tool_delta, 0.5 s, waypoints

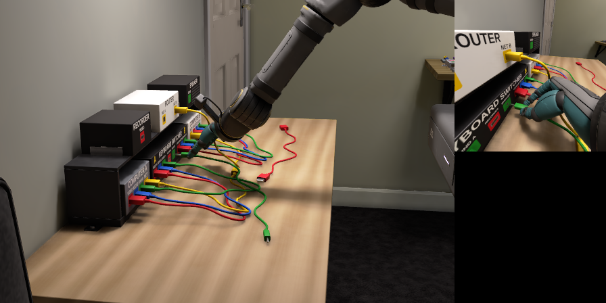R -77 366 1276, -69 71 15, 20 -1 98, 0, tips 12 29 105, 14 47 106, 5 37 56. Base. Camera 1165, 0 28 96, 100 1 0

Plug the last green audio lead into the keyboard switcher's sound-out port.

R504499504500500500499t501508498i501492498m500500500 B500500500
